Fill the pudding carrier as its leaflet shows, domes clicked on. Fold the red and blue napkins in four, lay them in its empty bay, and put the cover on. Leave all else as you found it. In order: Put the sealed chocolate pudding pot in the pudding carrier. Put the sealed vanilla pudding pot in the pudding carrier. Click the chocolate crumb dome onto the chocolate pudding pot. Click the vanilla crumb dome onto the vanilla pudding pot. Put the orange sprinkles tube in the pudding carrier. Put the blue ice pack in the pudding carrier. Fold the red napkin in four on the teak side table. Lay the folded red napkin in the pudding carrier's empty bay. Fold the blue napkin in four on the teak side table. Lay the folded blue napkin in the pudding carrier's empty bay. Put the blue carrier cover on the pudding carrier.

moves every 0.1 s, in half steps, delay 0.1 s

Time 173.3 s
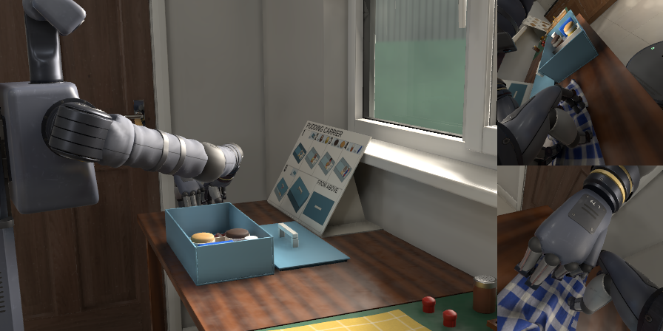C510 R469619703499600502454498589044t514510624i524570626m506569625r490540566l479539560e472561605 L450619693504600501454501589042t514487624i524428625m506434625r490459566l479461560e363567727

Ri500494500m500495500 Lt501494500i500504500m500505500
Ri500494500m500495500 Lt501493500i500504500m500505500
Ri500494499m500495500 Lt501499500i500504500m500505500
R504512499i500493499m500495500 Li500504500m500505500
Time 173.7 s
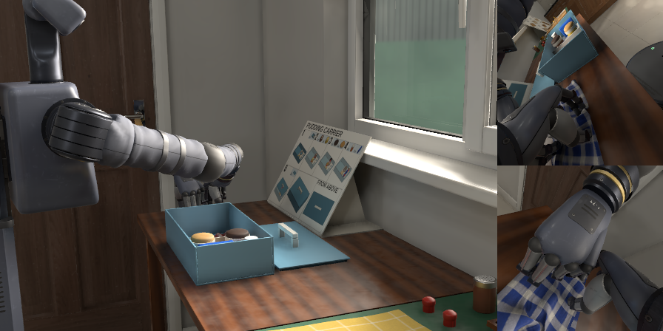C510 R469619703499600502454498589038t514510624i524563626m506563625r490540566l479539560e472561605 L450619693504600501454501589034t514485624i524432625m506440625r490459566l479461560e363567727

Ri500494500m500495500 Li500504500m500505500
Ri500496500m500495500 Li500504500m500505500
Ri500495500m500496500 Li500504500m500505500
Ri500495500m500495500 Li500504500m500506500
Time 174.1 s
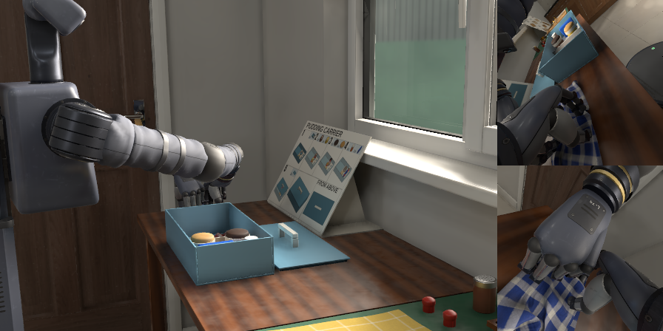C510 R469619703499600502454498589031t514511624i524557625m506556625r490540566l479539560e472561605 L450619693504600500454502589030t514486624i524436625m507445626r490459566l479461560e363567727

Ri500495500m500496500 Li500504500m500506499
Ri500495500m500496501 Li500504500m500506499
Ri500495499m500496500 Li500504500
Ri500495499m500495500 Li500504500m500503500
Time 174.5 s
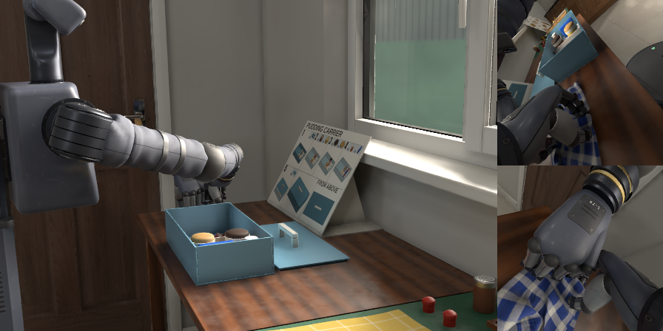C510 R469619703499600502454498589025t515511624i524551626m506551625r490540566l479539560e472561605 L450619693504600500454502589024t515485624i524442625m507452625r490459566l479461560e363567727

Rt501512500i499497499m500498499r500500499l500500499 Li500503500
Rt501523497i497493497m499494496r500500497l500500498 Li500503500
Rt502534493i496488495m499490494l500500497 Li500503500
Rt502530492i496488494m499489494r500500497 Li500503500
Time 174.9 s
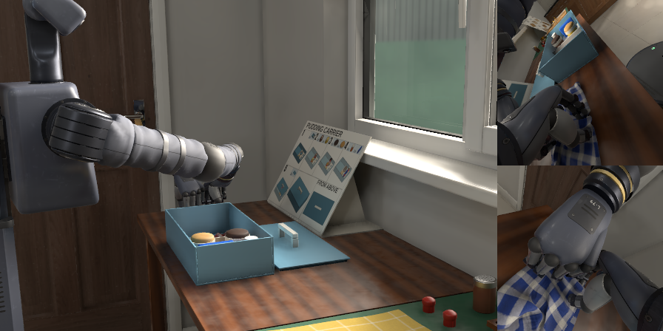C510 R469619703500600501454499589004t515525623i522544623m506544622r490540565l479539558e472561605 L450619693504600501454502589021t515486624i523446625m507454625r490459566l479461560e363567727

Rt502522493m499491496r500500497l501501497 Li500503500
Rt502523493i495492496r500500497 Li500503500
Rt502524492i496490495r500500497l501501498 Li500503500
Rr500500497l500500498 Li500503500
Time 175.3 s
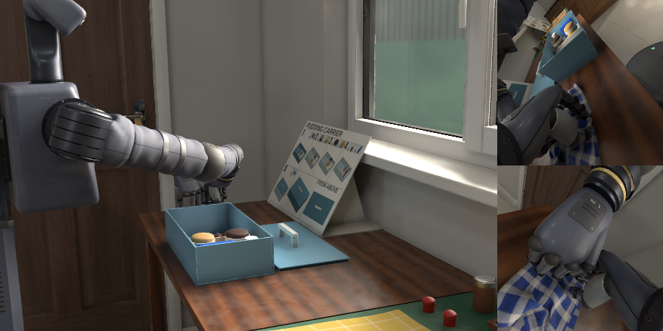C510 R469619703500600502454498589000t515529623i524544623m506542623r490540561l479540555e472561605 L450619693504600500454502589019t515486624i523450625m507454625r490459566l479461560e363567727

Rt502525492l500500498 Li500503499
Rr500501497l500500498 Lt501483499i499503499m499504498r500500499l500500499
Rl500501498 Lt502472495i498507497m498509495r500500497l501500497
Lt503464491i497510495m498512492
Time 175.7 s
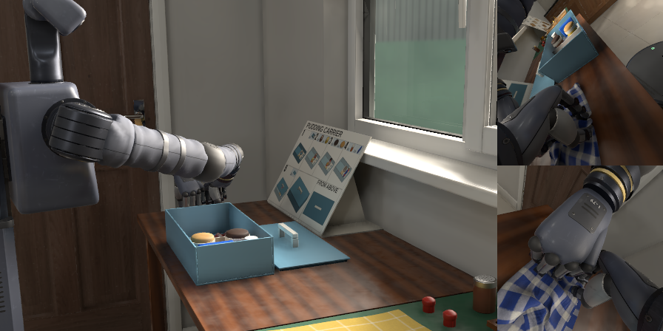C510 R469619703500600502454498589000t516530623i522545624m506542623r491541558l479540552e472561605 L450619693504600501454501589010t514480624i523453624m506456624r490459565l478461559e363567727

Rr499501499 Lt503472491i497510495m498509494r500500497l501499497
Rt502524491l500501499 Lt503475492i496509496r500500497l501500497
Rr499501499 Lt503474491l500500498
R500506500r500501499 L500508500i495510495r500500497l500500498
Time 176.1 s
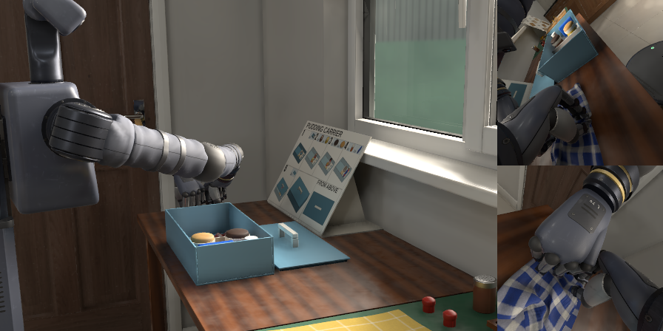C510 R469619703500600502454498589000t516531623i522545624m506542623r490542556l478542551e472561605 L450619693504600501454501589000t515471623i524456623m506457623r490459561l479461555e363567727

R500494500 L500494500t503473491i495509496l500500498
R503480501 L500480500r500499497l500499498
R503466501r500501500 L500468500i496510495l500499498
R499464498 L497464499t503473490i497511495
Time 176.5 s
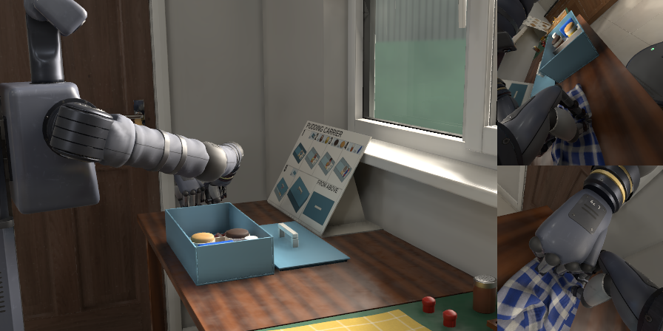C510 R469616703499600501454498589000t516531623i522545624m506542623r490543556l478542551e473560605 L450617693504600500454502589000t514470624i521456623m506457624r490459558l479460553e363566727

R499478498 L497476499r499499498l500499499
hold
Lr500499499l500499499
Lr500499499
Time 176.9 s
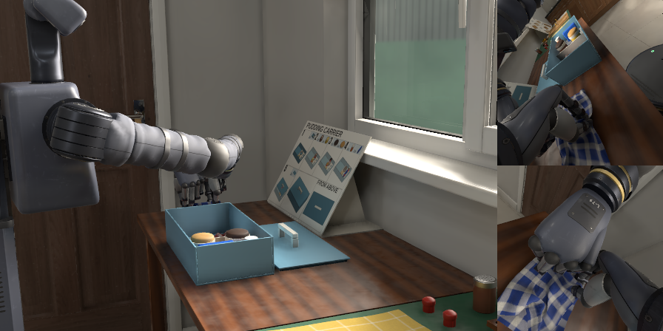C510 R469612703499600502454498589000t516531623i522545624m506542623r490543556l478542551e474558604 L450612693504600500454502589000t515470624i522456623m506456624r490458556l478459551e362565728

R499500498
hold
R502484499e508480499 L500484500
R502454499e517458501 L500454500
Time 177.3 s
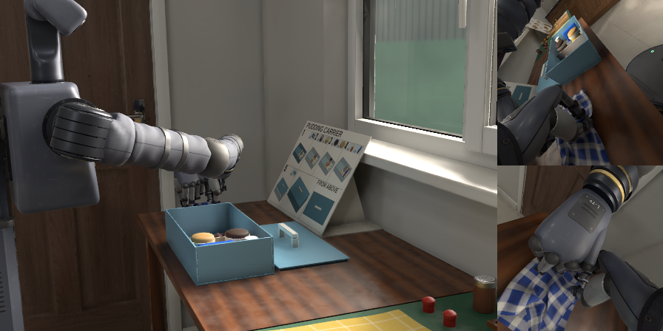C510 R469612703499600502454498589000t516531623i522545624m506542623r490543556l478542551e475557604 L450612693504600500454502589000t515470624i522456623m506456624r490457556l478458551e362564728

R500428500e519448500 L500428500
R499416498 L499418498
R497416492 L497416492
R496420480499504498500 L492420484500502500500
